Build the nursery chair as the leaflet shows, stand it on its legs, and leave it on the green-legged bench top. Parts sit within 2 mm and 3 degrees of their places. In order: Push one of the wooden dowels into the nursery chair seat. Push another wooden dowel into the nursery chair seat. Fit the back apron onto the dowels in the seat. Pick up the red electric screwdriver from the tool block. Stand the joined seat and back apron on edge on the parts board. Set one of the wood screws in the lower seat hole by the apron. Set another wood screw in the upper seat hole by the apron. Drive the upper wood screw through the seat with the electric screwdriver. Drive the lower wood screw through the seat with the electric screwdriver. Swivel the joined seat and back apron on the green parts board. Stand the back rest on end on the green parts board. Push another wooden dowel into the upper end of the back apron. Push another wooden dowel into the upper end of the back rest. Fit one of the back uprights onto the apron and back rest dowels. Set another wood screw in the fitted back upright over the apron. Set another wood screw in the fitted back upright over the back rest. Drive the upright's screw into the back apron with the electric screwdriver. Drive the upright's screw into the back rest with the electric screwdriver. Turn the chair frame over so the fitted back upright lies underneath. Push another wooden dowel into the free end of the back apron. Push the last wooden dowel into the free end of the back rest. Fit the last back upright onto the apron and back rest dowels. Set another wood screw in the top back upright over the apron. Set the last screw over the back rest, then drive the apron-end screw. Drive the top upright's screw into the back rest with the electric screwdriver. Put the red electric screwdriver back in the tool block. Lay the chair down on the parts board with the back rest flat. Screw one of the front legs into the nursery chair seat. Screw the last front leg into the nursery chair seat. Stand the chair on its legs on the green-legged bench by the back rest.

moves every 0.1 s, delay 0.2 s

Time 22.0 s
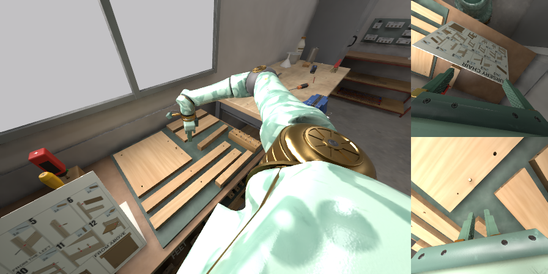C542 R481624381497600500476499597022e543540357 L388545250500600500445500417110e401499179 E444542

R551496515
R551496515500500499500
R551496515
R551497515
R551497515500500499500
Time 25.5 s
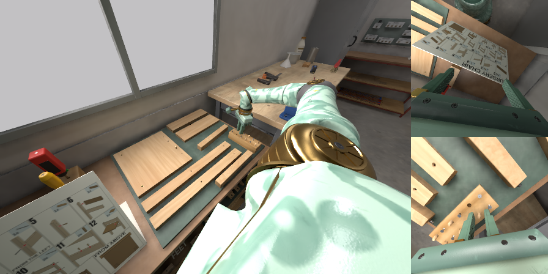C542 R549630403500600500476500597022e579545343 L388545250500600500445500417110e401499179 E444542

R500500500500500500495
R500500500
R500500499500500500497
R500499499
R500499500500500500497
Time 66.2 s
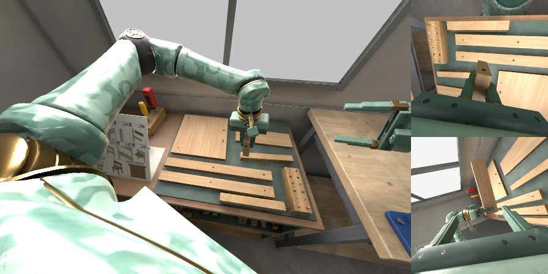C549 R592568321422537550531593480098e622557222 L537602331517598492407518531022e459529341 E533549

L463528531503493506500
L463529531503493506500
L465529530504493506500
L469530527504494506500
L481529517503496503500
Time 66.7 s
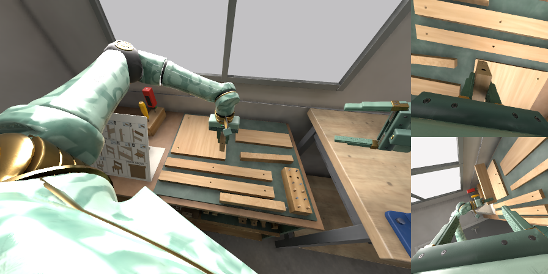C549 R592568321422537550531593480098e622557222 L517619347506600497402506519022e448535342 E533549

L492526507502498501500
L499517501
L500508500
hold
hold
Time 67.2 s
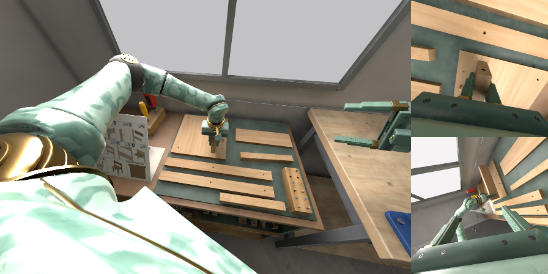C549 R592568321422537550531593480098e622557222 L510632353501600499401501514022e447542342 E533549

hold
hold
L500498500502500500500
L501498500
L501498500
hold
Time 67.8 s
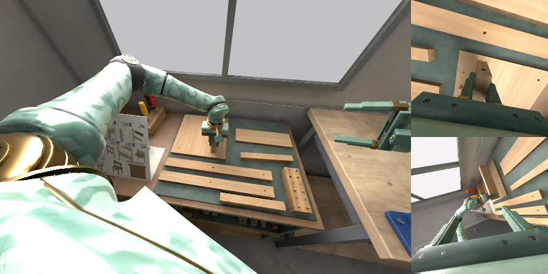C549 R592568321422537550531593480098e622557222 L510633353501600499401501514022e447542342 E533549

hold
L509497497
L519496493
L525496491
L523497492502501500500
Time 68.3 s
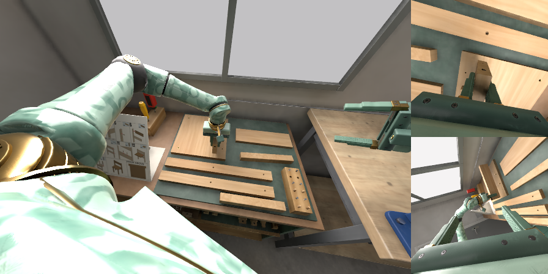C549 R592568321422537550531593480098e622557222 L513632352501600499401501514022e449542342 E533549

L514500494
L505504498502500500500
L501505500
L500504500
L500503500
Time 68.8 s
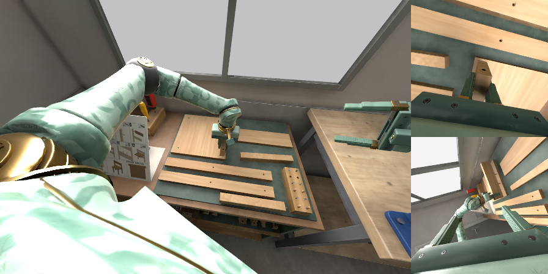C549 R592568321422537550531593480098e622557222 L520633349500600500401500514022e457544341 E533549

L499503500
hold
L500501500
hold
hold
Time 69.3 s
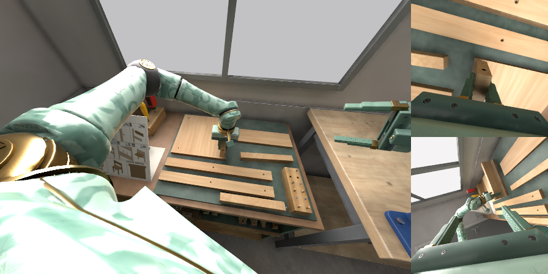C549 R592568321422537550531593480098e622557222 L520635350501600501401501515022e457545341 E533549

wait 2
L499500500499500500516
L499499500
hold
L501498502
L502492513
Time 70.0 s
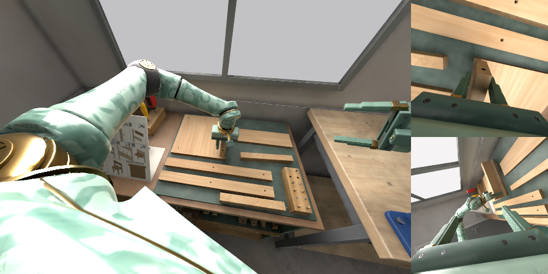C549 R592568321422537550531593480098e622557222 L520635350500600500401500515038e457545341 E533549

L504485525
L506481534
L506480537
L507479538
L506479538501500499500
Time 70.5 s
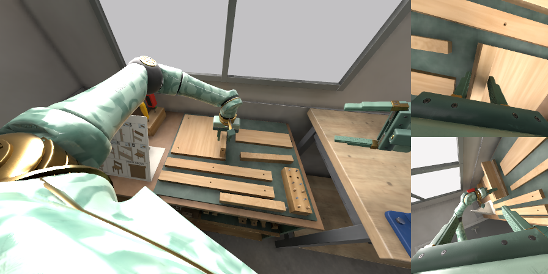C549 R592568321422537550531593480098e622557222 L522629361500600500401500514038e459543341 E533549

L506483534
L504488528
L503493516
L501497506
hold
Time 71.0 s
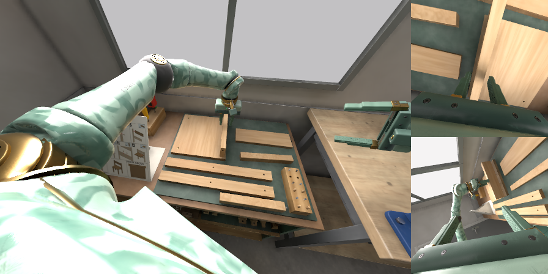C549 R592568321422537550531593480098e622557222 L524621378501600500401501514038e467541340 E533549

L499500500500500500462
hold
L500500499
hold
hold
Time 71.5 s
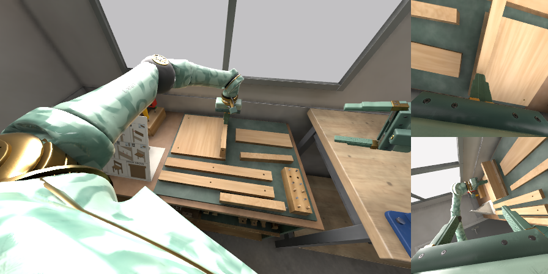C549 R592568321422537550531593480098e622557222 L524620379501600500401501515000e468542340 E533549

hold
L500500500
L500504500
L500508500
L500510500
L500509499
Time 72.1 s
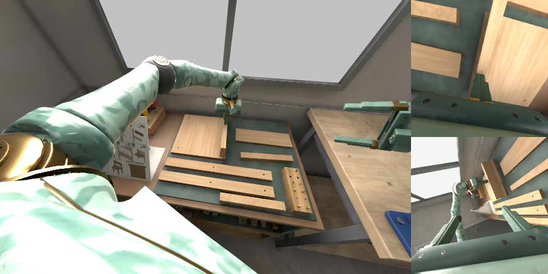C549 R592568321422537550531593480098e622557222 L525622379501600500401501514000e468542340 E533549

L500510499
L500513499
L500516499
L500519499
L500521499
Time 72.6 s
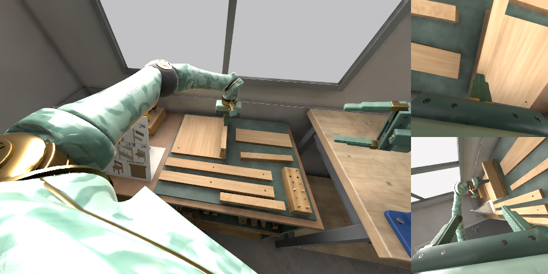C549 R593568321422537550531593480098e622557223 L525624380501600501401501514000e470544340 E533549

L500523499
hold
hold
L499515499
L499510499
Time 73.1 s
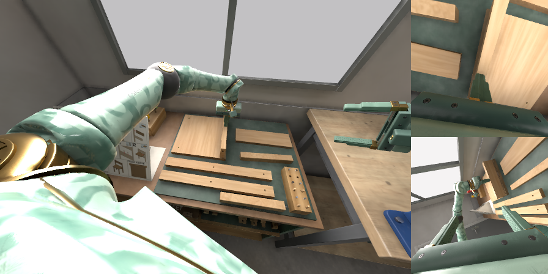C549 R593568321422537550531593480098e622557224 L525625380501600501401501514000e471546340 E533549

L499509499
hold
hold
hold
hold
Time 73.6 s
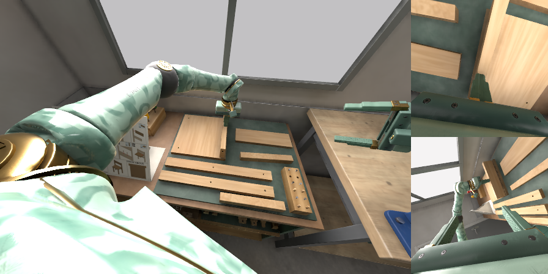C549 R592568321422537550531593480098e622557223 L525625380501600501401501514000e470545340 E533549

L499496499
L498485499500498500540
L496476503500492499540
L492475504500486499540
L489476507501479499525
L487475510501474499500
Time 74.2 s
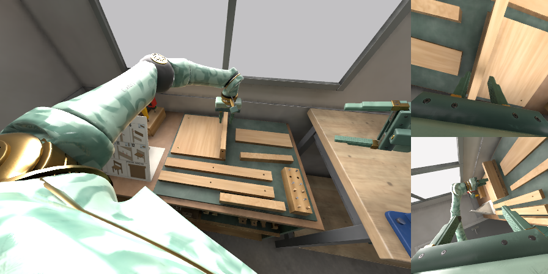C549 R592568321422537550531593480098e622557222 L524618380501600501400501507050e467541340 E533549

L486474511500472499500
L485474510500471499500
L485475510501471499500
L485475510501471499500
L485476510500471499500
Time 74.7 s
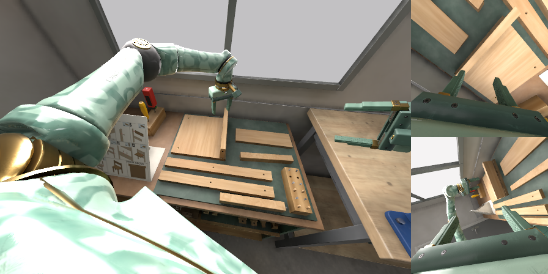C549 R592568321422537550531593480098e622557222 L517605385503600503408504460064e460534341 E533549

L485476510500471499500
L485477510500471498500
L485476510501471498500
L484477509500471498500
L484478509500471498500
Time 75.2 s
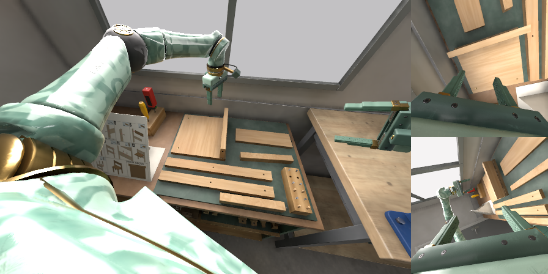C549 R592568321422537550531593480098e622557222 L509593390504600505442506419064e453528341 E533549

L484479510500470498500
L484480509500471498500
L484480509500471498500
L484481509500471498500
L484482509500471498500
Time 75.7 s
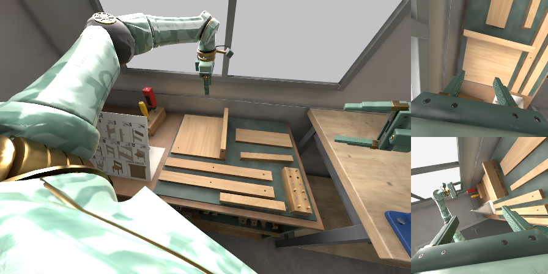C549 R592568321422537550531593480098e622557222 L501581395505600507491507401064e447523341 E533549

L484483508500471498500
L484484508500471497500
L484485508500471497500
L483487508500471497500
L483487508500471497500
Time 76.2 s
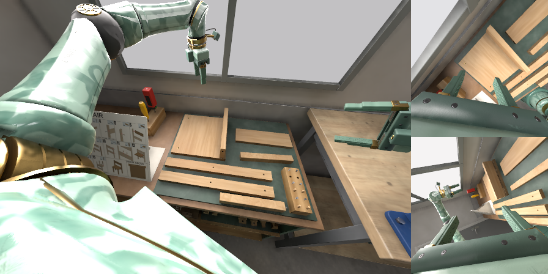C549 R592568321422537550531593480098e622557222 L492573400506599509544506410064e443520340 E533549

L483488507499471497500
L484489507499471497500
L483491508500471497500
L483492507500471497500
L483492507500471496500
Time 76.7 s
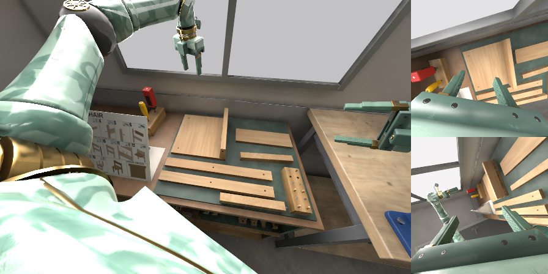C549 R592568321422537550531593480098e622557222 L484567404506599511583501445064e439518339 E533549

L483493507500471496500
L482495506499471496500
L483497506499471496500
L483498506499471496500
L482499506500471496500
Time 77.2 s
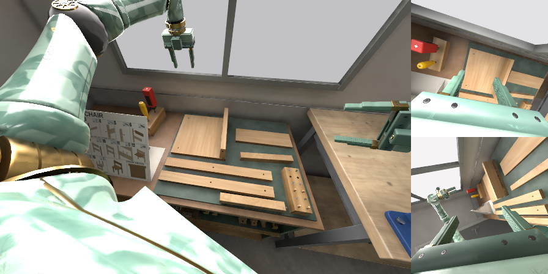C549 R592568321422537550531593480098e622557222 L474563408507599514600494495064e435518338 E533549

L482500506500472496500
L483501506499472496500
L482503505499471496500
L482504505499471495500
L482504505500471495500
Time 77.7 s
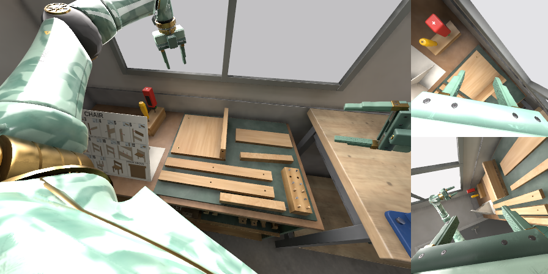C549 R592568321422537550531593480098e622557222 L465564411507598516588487545064e431519338 E533549

L482505505500471495500
L482507505499471495500
L482508504499471495500
L482508504499472495500
L482509504499472494500
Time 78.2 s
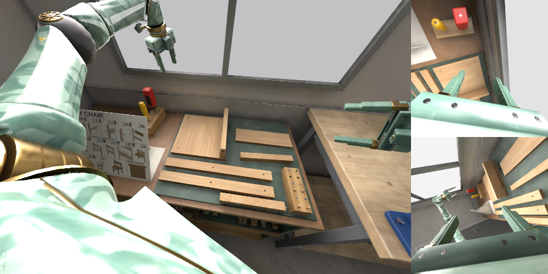C549 R592568321422537550531593480098e622557222 L456567414507598518551481584064e426522337 E533549

L482511504499471494500
L482511504499471495500
L482512503499471495500e490504497
L482513503500471494500
L481514503500471494500
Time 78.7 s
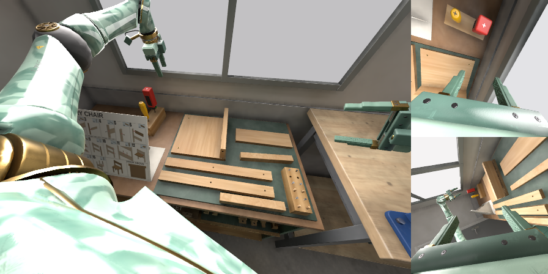C549 R592568321422537550531593480098e622557222 L446572416507598520501480598064e422526336 E533549

L481514503499472494500
L481515503499472494500
L482515503499471493500
L482516502499471493500
L482517502499471494500
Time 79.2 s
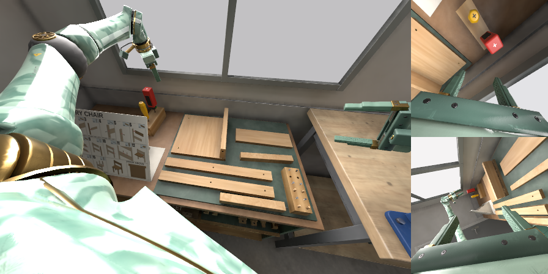C549 R592568321422537550531593480098e622557222 L436580418506597523450483585064e417530335 E533549

L482517502500472494500
L481517501500472493500
L481517501499472493500
L483516501499474494500
L487513501500479495500
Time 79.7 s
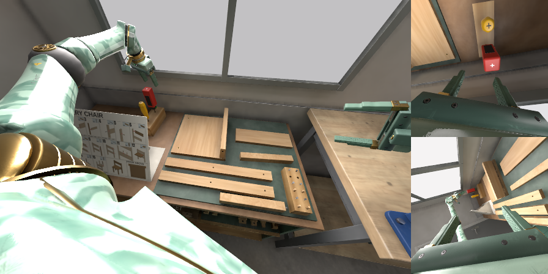C549 R592568321422537550531593480098e622557222 L427589419506597525413493548064e413535333 E533549

L490509501500485496500
L494505500500491498500
L498502500500496499500
hold
hold
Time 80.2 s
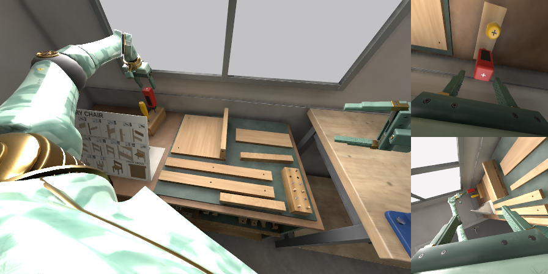C549 R592568321422537550531593480098e622557222 L421595419505596526402500520064e412538333 E533549

hold
L498509502
L496519504500501499500
L496525504
L497525502
L499525500
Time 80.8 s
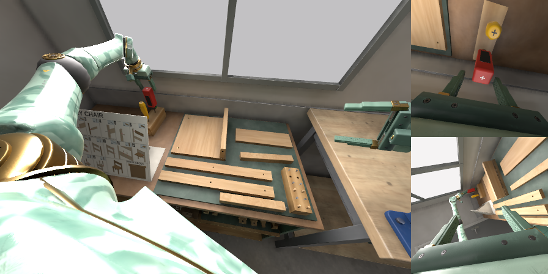C549 R592568321422537550531593480098e622557222 L420599420506596526402501521064e414540334 E533549

L500525500
L500525500
L500523500
L500514499
hold
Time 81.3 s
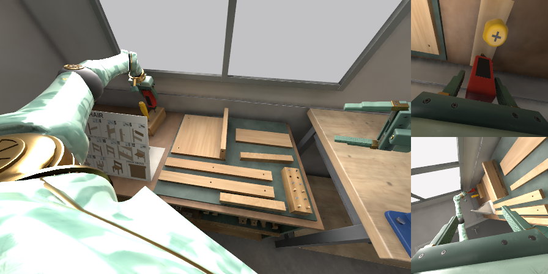C549 R592568321422537550531593480098e622557222 L420612421506596526402501521064e418546335 E533549

hold
L500499500500500500460
L500500500500500500460
L500500500500500500460
L500500499500500500490
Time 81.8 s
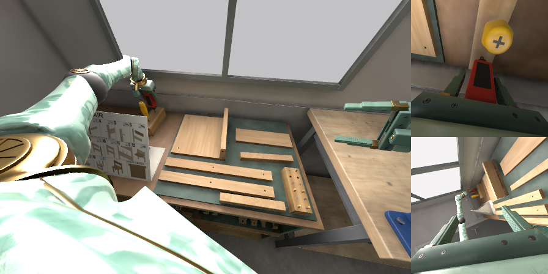C549 R592568321422537550531593480098e622557222 L420616421506596526402501521046e419548336 E533549

L500500499500500500490
L500500499500500499490
hold
hold
L501500500500500500500
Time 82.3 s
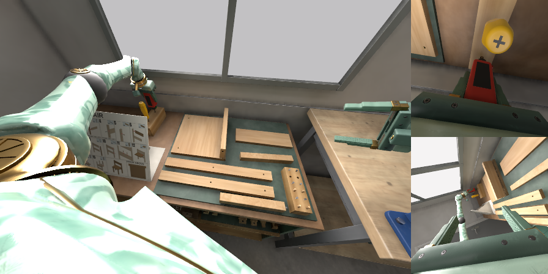C549 R592568321422537550531593480098e622557222 L420616421506596526402500521042e419548335 E533549

hold
hold
L500487499
L500475500
L499467500
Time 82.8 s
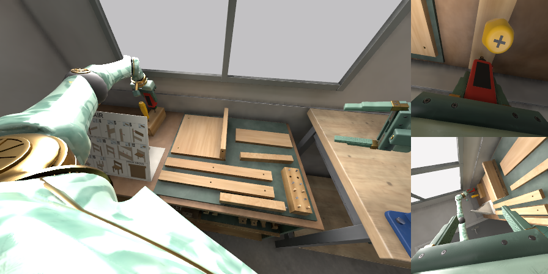C549 R592568321422537550531593480098e622557222 L420616421506596526402500521042e419548336 E533549

L500466499
L500466499
L500466500
L499460500
L500453499
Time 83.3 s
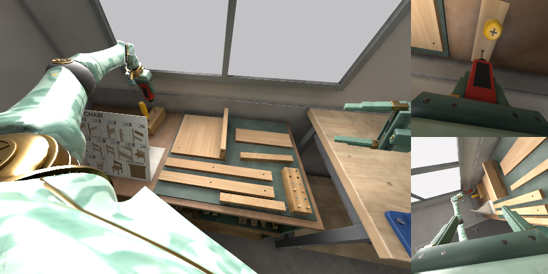C549 R592568321422537550531593480098e622557222 L420602421506596526402501521042e415541334 E533549

L500448499
L500446499
L500443500
L500442500
L501446500
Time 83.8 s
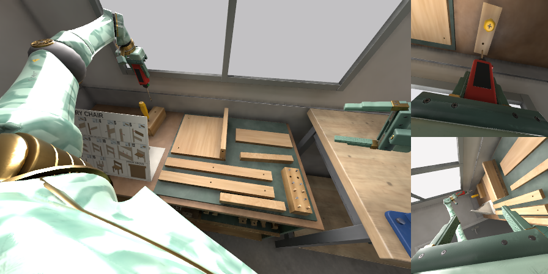C549 R592568321422537550531593480098e622557222 L420578421507596526402501521042e415531334 E533549

L501455500
L501473500501500501500
hold
hold
hold
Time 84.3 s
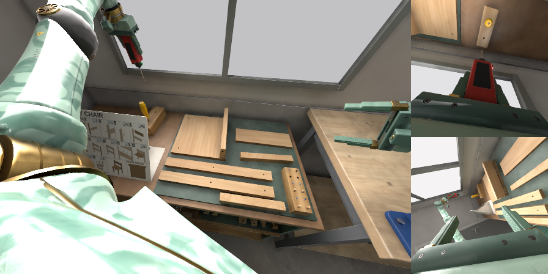C549 R592568321422537550531593480098e622557222 L420555421507596526402501521042e428519337 E533549

hold
hold
hold
L500498498
hold
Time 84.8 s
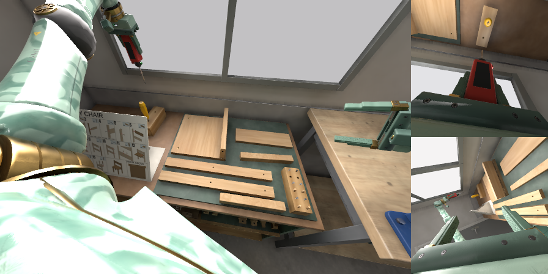C549 R592568321422537550531593480098e622557222 L420555421506596527402500521042e428519337 E533549

hold
hold
hold
B500500505
B500500515
B500500527
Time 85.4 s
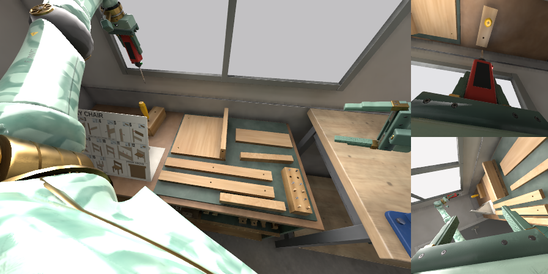C549 R592568321422537550531593480098e622557222 L420555421506596527402501521042e427519336 E533549

B500500538
B501500548
B501500557
B501500564
B500500571
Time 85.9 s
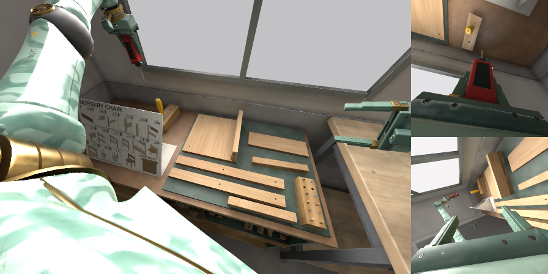C549 R592568321422537550531593480098e622557219 L420555421506596527402500521042e429519338 E533549

B500501576
B501501580
B501500582
B501500582
B501500581
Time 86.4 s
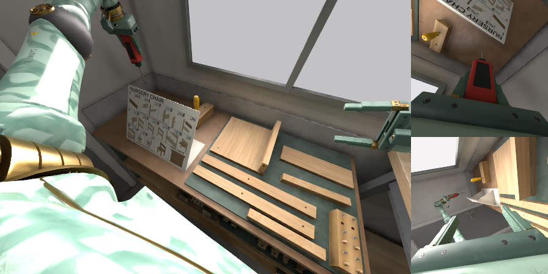C549 R592568321422537550531593480098e622557218 L420555421506596527402501521042e430519338 E533549

B501500578
B500500573
B500501567
B500501560
B501500552
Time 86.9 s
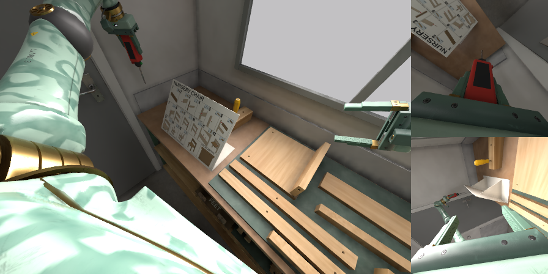C549 R592568321422537550531593480098e622557219 L420555421506596527402501521042e429519338 E533549

B501500542
B500500531
L501498499 B500500520
hold
hold
